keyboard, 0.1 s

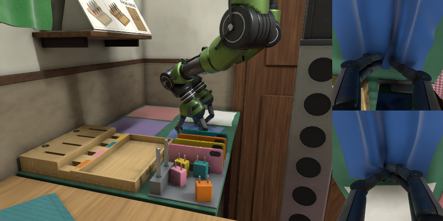R 155 334 1073, 0 100 0, -95 0 32, 0, tips 0 -5 141, 12 5 144, -12 7 145. L 91 336 888, -1 100 0, 95 1 -32, 16, tips 0 12 138, 12 -21 143, -12 -20 143. Base. Camera 350, 0 25 97, 100 1 0

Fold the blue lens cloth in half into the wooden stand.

L> z7 thumb 0 13 3 index 0 -8 2 middle 0 -9 2
